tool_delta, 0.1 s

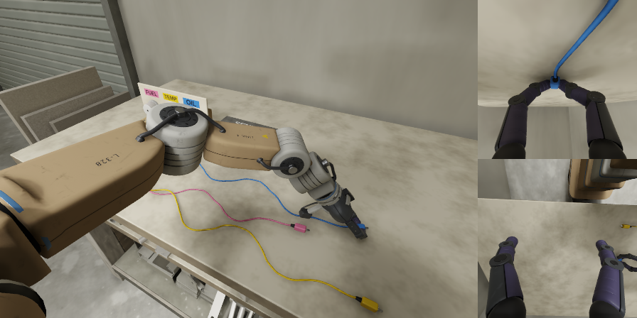R 486 276 14, 0 100 0, -88 0 47, 126, tips 0 -74 146, 0 74 147. L 294 480 345, 67 74 1, -1 0 100, 8, tips 0 8 144, 0 -17 146. Base. Head 28 38. Camera 494, 0 62 79, 100 0 0

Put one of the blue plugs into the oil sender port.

R500500500500500500500t500500500i500500500 L498501496499500499492t500473483i500545469
